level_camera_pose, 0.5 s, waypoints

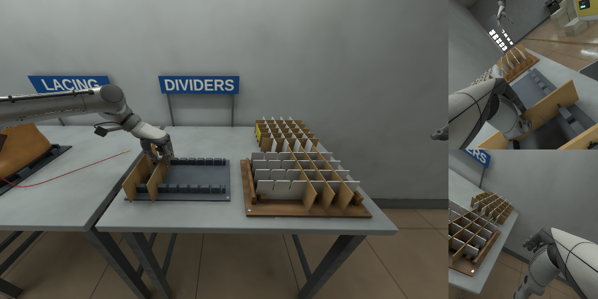R 512 187 287, 0 100 0, 15 0 99, 104, tips 9 -10 133, 25 112 135, 7 113 135, -11 113 131. L -223 360 466, 5 100 0, -100 5 2, 5, tips 16 -35 134, 17 -66 135, 7 -47 80, -11 -43 71. Base. Head 9 33. Camera 438, 0 55 83, 100 0 0
R628547322500600500515500599104t500500500i500500500m500500500r500500500 L444590367505600500400505502005t500500500i500500500m500500500r500500500 B500500500 E500500

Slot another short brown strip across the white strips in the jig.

L444590367505600499400505502001t501496500i501507500m500500499r500499500 E498501
